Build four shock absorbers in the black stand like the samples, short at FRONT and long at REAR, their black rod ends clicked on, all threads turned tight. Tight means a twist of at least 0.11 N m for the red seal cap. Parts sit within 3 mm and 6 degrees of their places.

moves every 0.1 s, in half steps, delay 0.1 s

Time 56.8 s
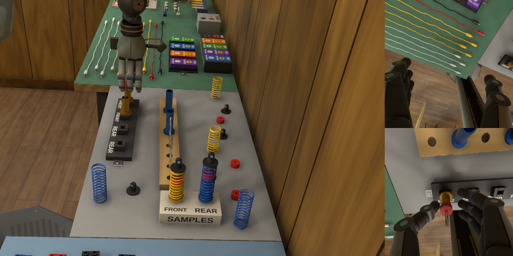C533 R468634508501600495527495404032t500474645i523524647m500524646r477524646e482513457 L446592588500600500537500407126t500576645i523426647m500426647r477426647e380502617

R492498502502384500500
R490498500502386500500e483476517
R490498498502384500500
R490498496502388500500e500496496
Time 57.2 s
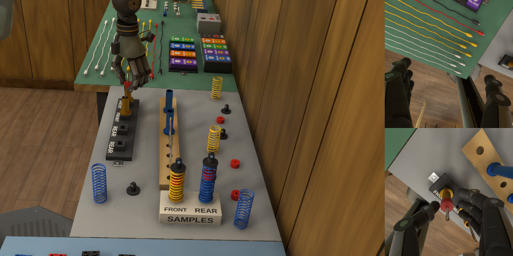C533 R467634509504600498591495459032t500474645i523524647m500524646r477524646e478508461 L446592588500600500537500407126t500576645i523426647m500426647r477426647e380502617

R490500496502408500500
R494500494502430502500
R498498496500460500500
hold
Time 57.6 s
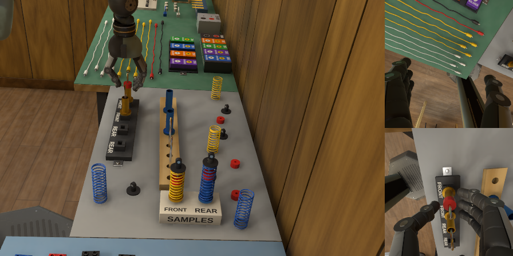C533 R465634509504600500599496511032t500474645i523524647m500524646r477524646e479507460 L446592588500600500537500407126t500576645i523426647m500426647r477426647e380502617

hold
R500498500500494500500t500501500i500498500m500499500r500499500
R502496502502486500500t500505500i500495500m500495500r500496500
R502498500t500508500m500492500r500492500
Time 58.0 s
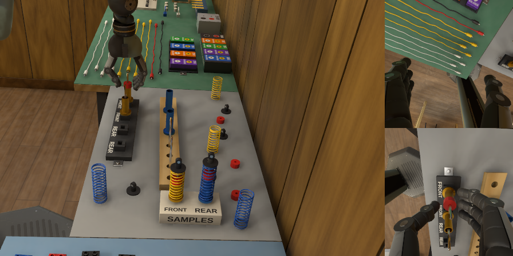C533 R465634509504600500599496515031t500475645i523523647m500524646r477524646e478507460 L446592588500600500537500407126t500576645i523426647m500426647r477426647e380502617

R500500498500496500500t500505500i500495500m500495500r500491500
Rt500505500i500495500m500495500r500496500
Rt500499500i500495500m500501500r500496500
Rt500505498i500498499m500497499r500499499
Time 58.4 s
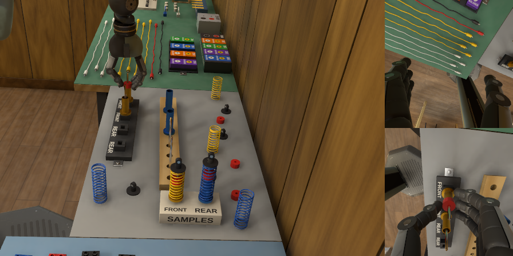C533 R466634509504600501598496519021t500480645i523517647m500519647r477516646e478507460 L446592588500600500537500407126t500576645i523426647m500426647r477426647e380502617

R498500496t500512496i500496498m500493498r500496499
Rt500517493i500494497m500490496r500494497
R496500496500508500500t500515494i500495498m500489497r500495498
R498498498500550500500t500513495i500496499m500486496r500495499
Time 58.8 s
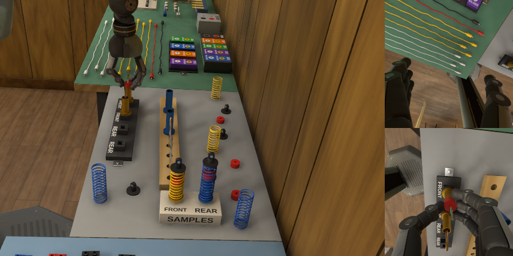C533 R465634509504600501598495518018t500485643i523512644m500520647r477512644e478507460 L446592588500600500537500407126t500576645i523426647m500426647r477426647e380502617

R498498500500594500500t500510496m500484495
R500500502500612500500i500498500m500483495
R500500500500616500500t500510497i500498500m500482495r500498500e514526495
R500500500500618500500m500482494
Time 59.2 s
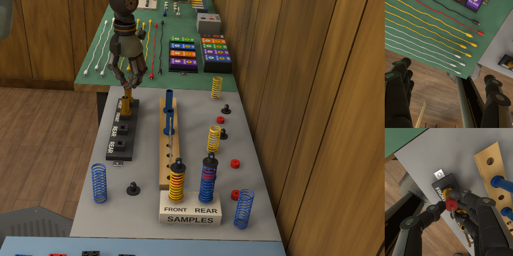C533 R466634510504600498588495452017t500486643i523509644m500521647r477509644e481511459 L446592588500600500537500407126t500576645i523426647m500426647r477426647e380502617

R502500500498618500500
R502500498498618502500e514528489
R502500498500618500500
R502500498500616500500t500510496m500484495
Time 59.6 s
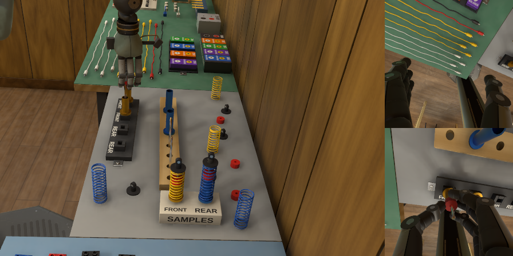C533 R466634510501600495519495402017t500486644i523508644m500521647r477507644e483516457 L446592588500600500537500407126t500576645i523426647m500426647r477426647e380502617

R502500496500620500500t500508497m500486496
R502500496500618500500i500501500r500501500e513528479
R502500496500616500500t500507498i500501501
R500500496498616500500t500506498m500485496
